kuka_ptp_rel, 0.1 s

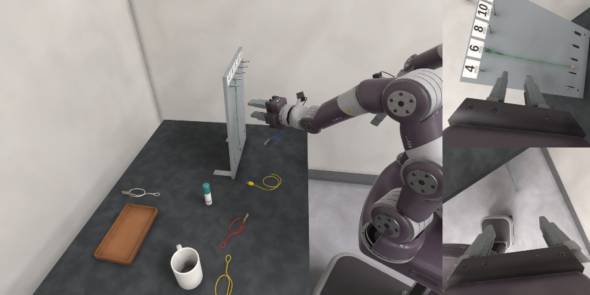R joints 51 -19 2 143 23 46 107, 241 -311 189, 32 5 -95, 14 -99 -1, 94. L joints -17 -8 27 113 22 -35 80, 554 88 325, 98 -7 -16, -16 -9 -98, 36. Torso joints 579. Base. Camera 89 765 789, 55 -58 -60, -77 -64 -9

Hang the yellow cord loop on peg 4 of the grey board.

L: PTP_REL {A1 0.39, A2 0.26, A3 -1.56, A4 1.51, A5 6.58, A6 1.56, A7 -6.57}
